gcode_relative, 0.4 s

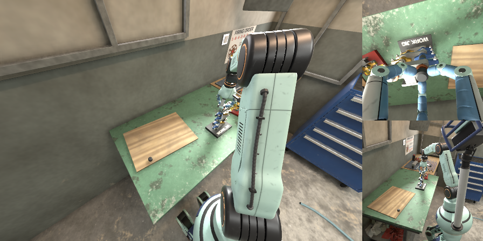R 336 -388 226, 0 -2 -100, 65 76 -1, 25, tips 0 -22 132, 17 9 133, -18 9 132. Base. Head -37 47. Camera 38 162 709, 55 -42 -73, -61 -80 0

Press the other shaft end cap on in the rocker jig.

G91 G1 X0.0 Y0.0 Z0.0 A0.0 B0.0 C0.0 S40.4
M100 (thumb) 0.0 -5.4 0.7
M100 (index) 6.1 4.4 -0.4
M100 (middle) -5.1 3.6 0.6
